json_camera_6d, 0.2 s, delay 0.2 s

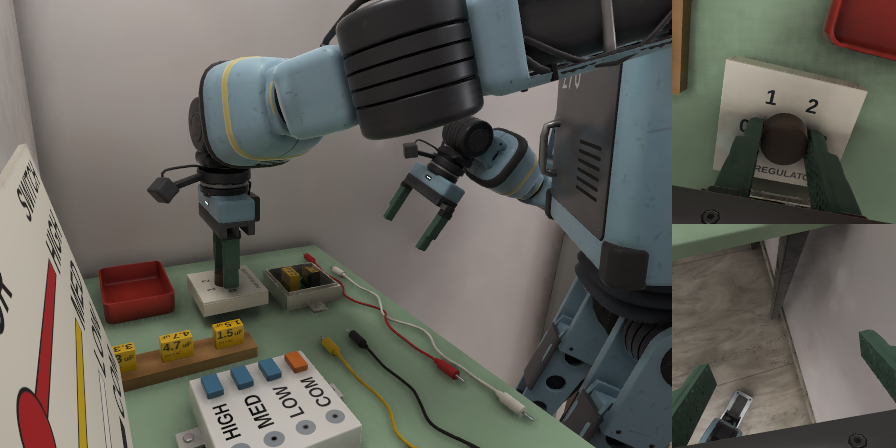R 137 8 869, -51 83 24, -41 -48 78, 110. L -156 70 634, -5 95 30, -49 -29 82, 32. Base. Camera 323, 5 -95 -31
{"right": {"position": [0.137, 0.008, 0.869], "rotation": [-0.757, -0.295, -0.583, -0.413, -0.475, 0.777], "gripper": 0.110}, "left": {"position": [-0.156, 0.070, 0.634], "rotation": [-0.870, 0.105, -0.482, -0.491, -0.287, 0.823], "gripper": 0.032}, "base": [0.000, 0.000, 0.000]}

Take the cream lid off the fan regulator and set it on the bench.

{"right": {"position": [0.137, 0.008, 0.869], "rotation": [-0.757, -0.295, -0.583, -0.413, -0.475, 0.777], "gripper": 0.110}, "left": {"position": [-0.157, 0.090, 0.640], "rotation": [-0.870, 0.104, -0.483, -0.491, -0.291, 0.821], "gripper": 0.000}, "base": [0.000, 0.000, 0.000]}
